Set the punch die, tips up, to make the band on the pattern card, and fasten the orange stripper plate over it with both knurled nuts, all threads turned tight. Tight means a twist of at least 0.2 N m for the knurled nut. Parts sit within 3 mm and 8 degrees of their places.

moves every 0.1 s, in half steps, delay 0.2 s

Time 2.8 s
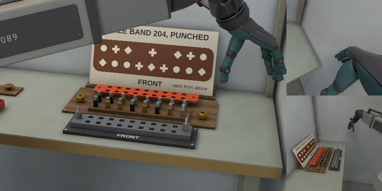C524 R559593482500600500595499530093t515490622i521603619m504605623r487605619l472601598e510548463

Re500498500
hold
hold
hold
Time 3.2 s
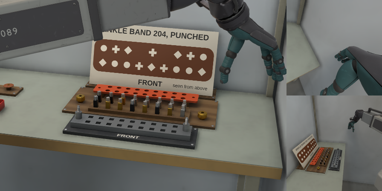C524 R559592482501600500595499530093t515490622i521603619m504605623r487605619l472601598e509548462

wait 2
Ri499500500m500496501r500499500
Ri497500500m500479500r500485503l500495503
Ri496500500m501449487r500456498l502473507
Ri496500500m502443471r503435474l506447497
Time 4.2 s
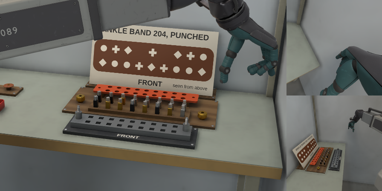C524 R559592482501600500595499530067t515490622i516603619m506541596r490535591l479541589e509547462

Rr501498494l502498495
B501496506
Rr500499496 B502487516
B503477528
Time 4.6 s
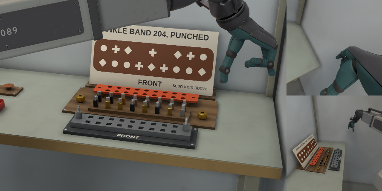C524 R559592482501600500595499530065t515490622i516603619m506536588r491532580l482532572e509547462

B505468539
B507460550
B509453559
B510448566
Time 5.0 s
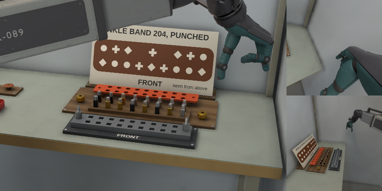C524 R557592489501600500592499539065t515490622i516603619m506536587r491531579l482532571e510547464

B511442573
B512440576
R504500499 B513440576
B512440576
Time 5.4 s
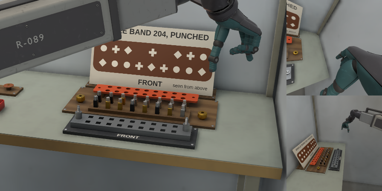C524 R553592503500600500582499557065t515490622i516603619m506536587r491531579l482532571e512547469

B511442573
B510447567
B509452560
B508459551
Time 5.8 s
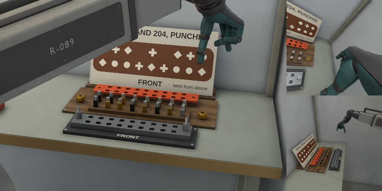C524 R544592517500600501567499574065t515490622i516603619m506536587r491531579l482532571e512547475

B506467541
B504476530
B502487517
hold
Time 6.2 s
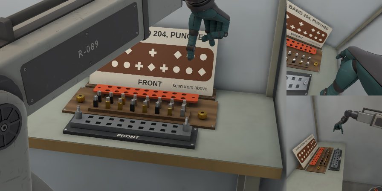C524 R538592524500600501556499583065t515490622i516603619m506536587r491531579l482532571e511547479

hold
hold
hold
hold
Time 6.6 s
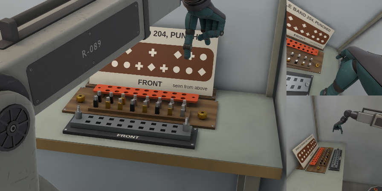C524 R536592526500600501554499584065t515490622i516603619m506536587r491531579l482532571e511547479

hold
hold
R500512510500496500500t500503500i500498501
R497528522500492500500t500507500i500495502
R495546536500486500500t500509500i500492502
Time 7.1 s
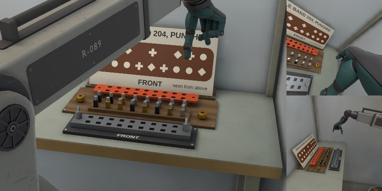C524 R537592526500600501554499584065t515490622i516603619m506536587r491531579l482532571e511547479

R492560548500482500500t500510500i500490503
R490570555500480500500t500511500i499491502
R490572555500478500500t500511500i499493501
R493576552502478500500t500510500i500492501
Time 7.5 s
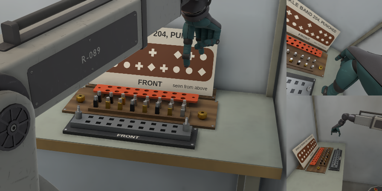C524 R535602533500600500545500589051t515499622i516595621m506536587r491531579l482532571e512555485

R493578546502478500500t500508500i500491501
R493582535500478500500t500506500i500490501
R496578524500480500500t500505500i500489500
R499564512502486500500t500504500i500489500
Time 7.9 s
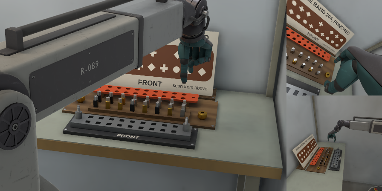C524 R533618544500600500530500595033t515512622i515584623m506536587r491531579l482532571e515569495

R501544504t500505500
R502522500502498500500t500506500i500494500
Rt500507500i500496500
Rt500507500
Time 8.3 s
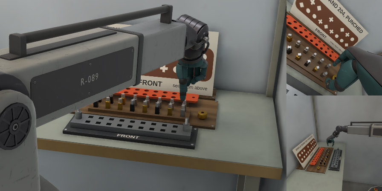C524 R532632548500600500520500598021t515518622i515572623m506536587r491531579l482532571e517581498

Rt500504500
Ri500497500
Rt500502500i500499500
R500508500
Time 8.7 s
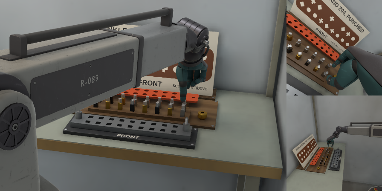C524 R532633548500600501520499598011t515526622i515568623m506536587r491531579l482532571e517581498

R500520500i500501500
R500528500500500502500
R502530500
R502530499
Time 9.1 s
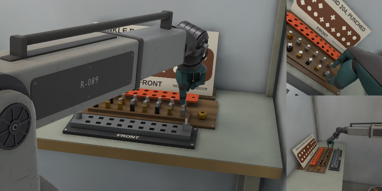C524 R532636548500600501520499598009t515527622i515567623m506536587r491531579l482532571e517583498

R500528498
R500524500
R502522500
R502518500
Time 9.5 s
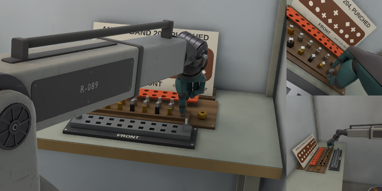C524 R532642548499600500520500598009t515527622i515567623m506536587r491531579l482532571e517589498

hold
hold
hold
hold
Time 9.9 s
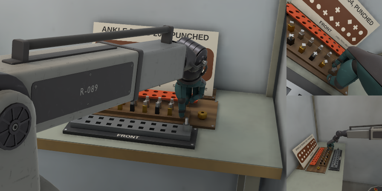C524 R532645548500600500520500598009t515527622i515567623m506536587r491531579l482532571e517592498

Rt500503500i500498500
Rt500506499i501494499
hold
Rt500505500i500497500
Ri500502500
Rt500503500
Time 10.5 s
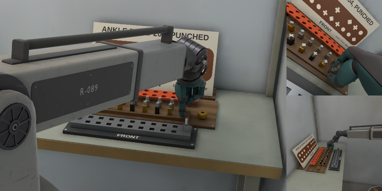C524 R532645548500600500520500598001t515532622i516561622m506536587r491531579l482532571e517592498

Rt500504500i500498500
Rt499505500i500495499
hold
Rt500501499i500498500
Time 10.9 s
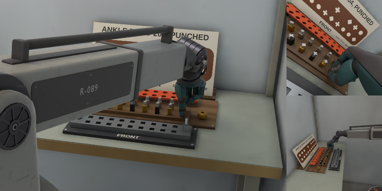C524 R532645548500600500520500598000t515536622i516562622m506536587r491531579l482532571e517592498

Rt501506497i501495499m500500498r500500498l501500499
Rt502511495i502490497m500498496r500499496l502499496
R502498500t502512495i502488497m500498496
R502488500m501498496r500499496l502499496
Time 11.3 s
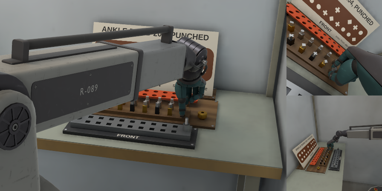C524 R532645548500600500520500598000t515538622i516561622m506536586r491531578l482532570e517592498

R502472499m501498496r500499496l501499496
R500452498t501510496m500498496r500499496l501499496
R496436499m500499496r500499496l501499496
R474432498t501511496m500499496r500499496l501500496
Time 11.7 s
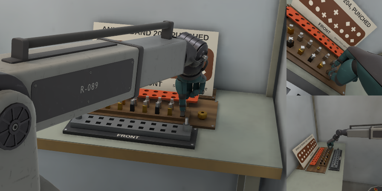C524 R532641548500600500520500598000t515538621i516560622m507534582r491530574l483530564e517589498

R446444493m500499496r500499496
R420466489m500499496r500499496
R406488487m500499496r500499496l500501498
R400498488502502500500m500499496r500500496
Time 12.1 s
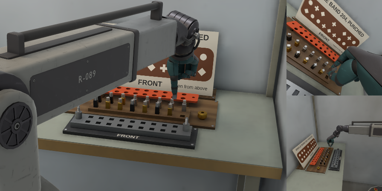C524 R524628546500600501520499598000t515538621i516560622m507532577r492529569l484530559e512578497

R400500488502504499500
R402500486t502511496m500500497r500500497l500500499
R401500486502502500500
R401500486
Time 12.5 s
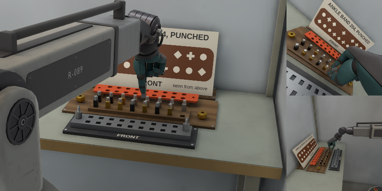C524 R502627544501600502522498598000t515538621i516560622m507531573r492528566l483531557e492577492

R402502486m500501498r500501498
R404508487
R412518489
R444536492
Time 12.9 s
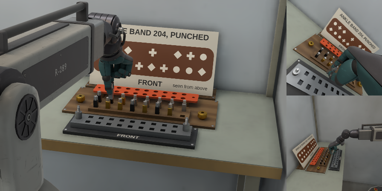C524 R479628540501600503523497597000t515537622i516560622m507532570r492528565l483531556e473577487

R476548496501500502500
R496544501
R502532500
R502518499
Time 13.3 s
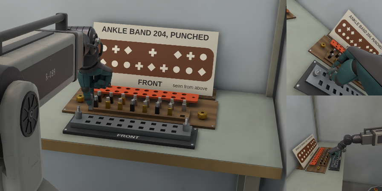C524 R468636539500600503523497597000t516537622i516560622m507532569r492529564l483531556e462583485

R502504500500500500500
hold
hold
hold
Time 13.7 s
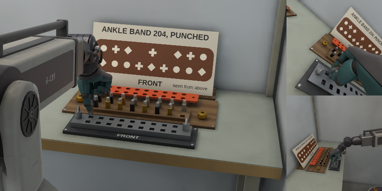C524 R468639539500600503523497597000t516537622i516560622m507532569r492529564l483531556e462586485

hold
R504500499
R506498499
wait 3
R502502500
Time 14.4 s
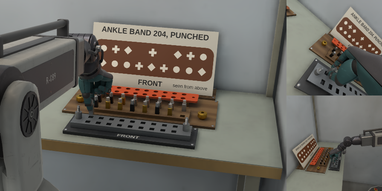C524 R469639539500600503523497597000t516537622i516560622m507532569r492529564l483531556e462586485

R500508500
R498510500
R500510500
R502510500
R502510499
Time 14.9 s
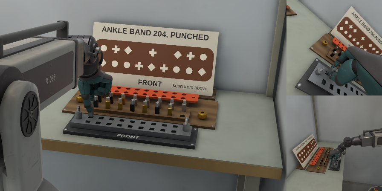C524 R468640539500600503523497597000t516537622i516560622m507532569r492529564l483531556e462587485

R502508499
R502508500500500498500
R502508500
R502508500
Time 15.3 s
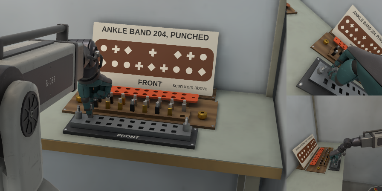C524 R468642539500600503523497597000t516537622i516560622m507532569r492529564l483531556e462589485

R504508501
hold
R502502499
hold
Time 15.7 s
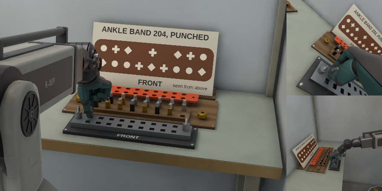C524 R468644539501600504523496597000t516537622i516560622m507532569r492529564l483531556e461591485

hold
Rt502510496i501491498
Rt501505498i500496499
Rt500499500i500501500r500500499
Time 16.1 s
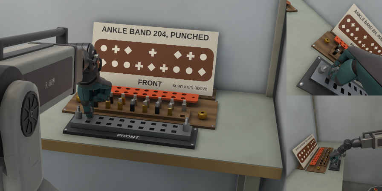C524 R468644539501600504523496597000t516537622i516560622m507532569r492529564l483531556e461591485

Rr500500499
Ri500501500r499500500
Rt500499500i500501500r499500500
Rt500498500i500502500r500500499
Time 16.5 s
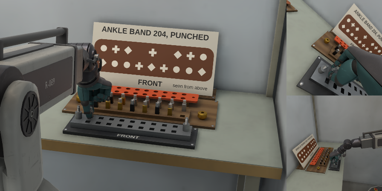C524 R468644539501600504523496597000t515536622i516561622m507532570r492529564l483531556e461591485

Rt500494500i499505501m500500503r500500502l500500502
Rt500493500i499506501r500500503l500500505
Rm500502510r500502509l500501510
Ri500501500m500501506l500500506
